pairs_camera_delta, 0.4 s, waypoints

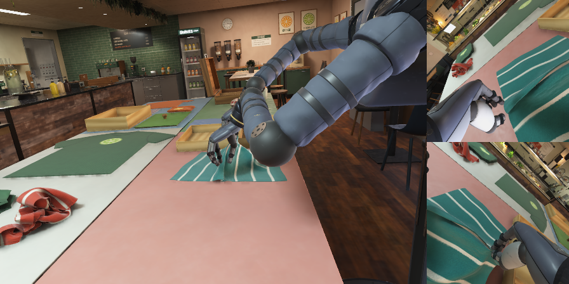R 79 -23 1168, 10 95 29, -98 5 18, 0, tips 15 39 123, 21 51 126, 7 52 125, -12 47 122, -28 49 109. L 35 58 952, 10 96 28, 98 -5 -18, 19, tips 13 -29 124, 23 -61 128, 2 -66 127, -13 -64 123, -29 -65 110. Base. Camera 1203, -10 -95 -28

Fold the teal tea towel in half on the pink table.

R: position x=+0 y=+0 z=+0 grip=+1 thumb thumb_x=+6 thumb_y=+37 thumb_z=-22 index index_x=-3 index_y=-23 index_z=-12 middle middle_x=-1 middle_y=-12 middle_z=-6 ring ring_x=+0 ring_y=+0 ring_z=+0 little little_x=+0 little_y=+1 little_z=+0 | L: position x=-2 y=+23 z=+24 rotation rx=+0.5 ry=+0.8 rz=+0.0 grip=+27 thumb thumb_x=+1 thumb_y=+13 thumb_z=-1 index index_x=-2 index_y=-17 index_z=-3 middle middle_x=+2 middle_y=-11 middle_z=-1 ring ring_x=+1 ring_y=-13 ring_z=-1 little little_x=+1 little_y=-14 little_z=-1 | base forward=+0 left=+0 turn_left=+0.0
